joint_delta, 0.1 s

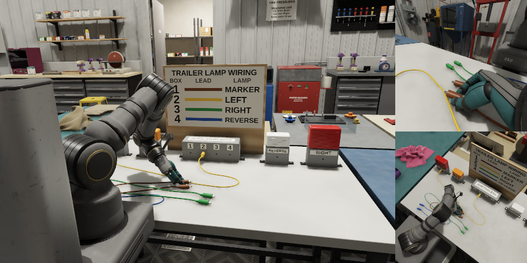R joints 26 60 42 94 114 -98 41, 427 -105 12, 19 -62 -76, -96 -29 -1, 4, tips 14 28 105, 13 52 106, 6 36 62. Torso joints 513. Base. Camera -447 -358 463, 94 20 -29, 21 -98 -3

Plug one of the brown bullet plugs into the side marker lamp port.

R500501500500500501500496t500507498i501494498m500500499 B500500500
